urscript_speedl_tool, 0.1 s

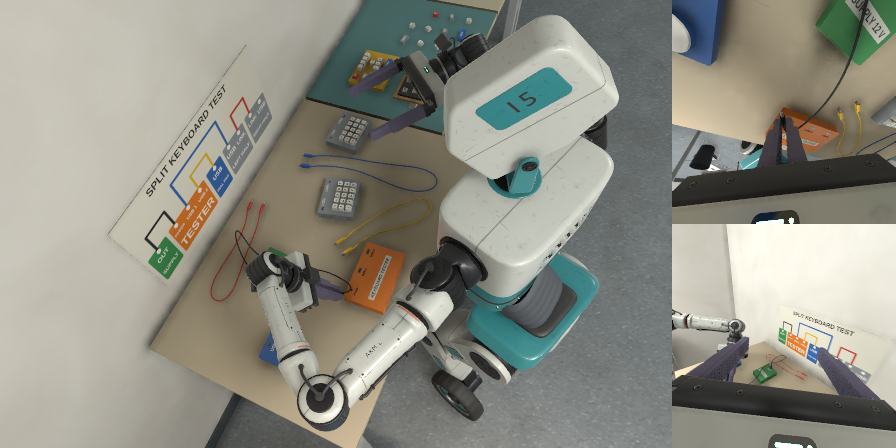R -54 813 726, -92 20 -33, -32 5 94, 128. L -165 1148 444, 46 88 10, -22 0 98, 9. Base. Camera 2017, -12 87 48, 99 14 0

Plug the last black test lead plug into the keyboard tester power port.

speedl(in_tool([0.000, 0.000, 0.000, 0.00, 0.00, 0.00]), a=5) # right
rq_move(0) # right
speedl(in_tool([0.200, -0.017, -0.108, -0.15, 0.02, -0.23]), a=5) # left
rq_move(255) # left
set_base([0.000, 0.000, 0.00])
